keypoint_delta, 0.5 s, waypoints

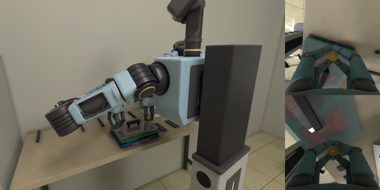R 31 381 852, 0 100 0, -3 0 100, 0, tips 19 -6 131, 19 9 131, -19 8 131, -19 -7 131. L -142 381 757, 1 100 0, -72 0 69, 0, tips 20 7 130, 19 -10 130, -19 -5 130, -19 9 130. Base. Camera 1267, 0 27 96, 100 1 0

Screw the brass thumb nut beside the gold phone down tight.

R501499500480501512518501489t499507497i500489494m500488494r500513493 L498500499520500502478500501t499496498i500509496m500509496r500492497 B500500500
